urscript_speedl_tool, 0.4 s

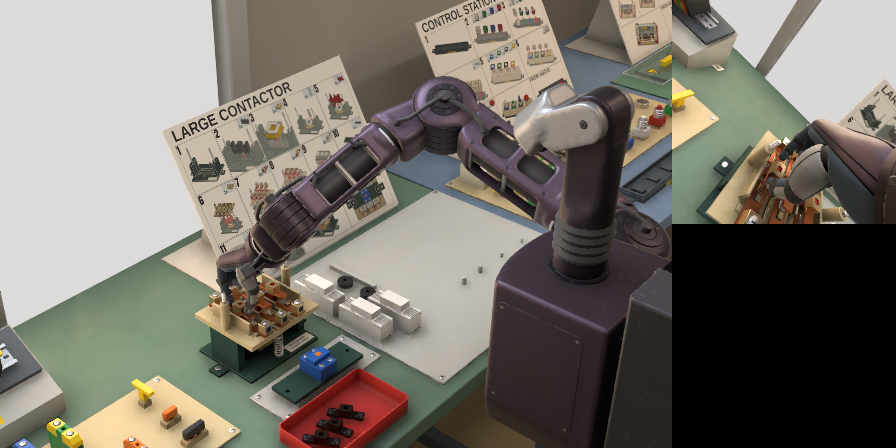R -149 883 1226, 0 100 2, -75 -1 66, 16, tips 13 20 104, 13 59 106, 6 38 55, -9 36 48, -18 35 44. Base. Camera 979, 0 52 85, 100 1 0

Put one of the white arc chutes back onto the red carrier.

speedl(in_tool([-0.002, 0.001, -0.037, 0.00, 0.00, 0.00]), a=5)
rq_move(190)
set_thumb([0.000, -0.008, 0.002])
set_index([0.000, 0.007, 0.000])
set_middle([0.000, -0.003, 0.010])
set_ring([0.000, -0.003, 0.009])
set_little([-0.002, 0.001, 0.005])
set_base([0.000, 0.000, 0.000])
